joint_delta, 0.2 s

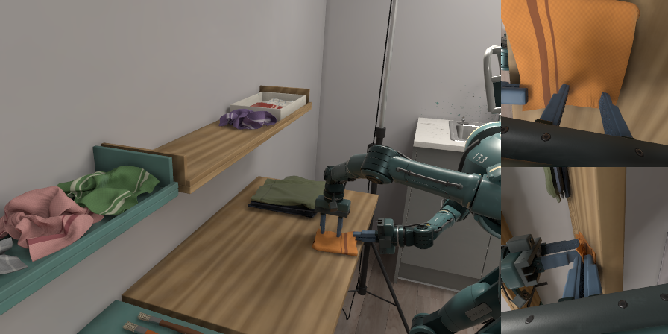R joints 12 29 -69 116 -56 -68 -12, 426 -70 816, 98 6 -18, -17 -10 -98, 3. L joints 97 -9 -127 58 -61 63 147, 512 -56 821, 0 0 -100, 100 -1 0, 45. Torso joints 355. Base. Camera 249 1229 1509, 38 -86 -33, -91 -41 1

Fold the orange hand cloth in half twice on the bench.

R501500502506510498493515 B500500500
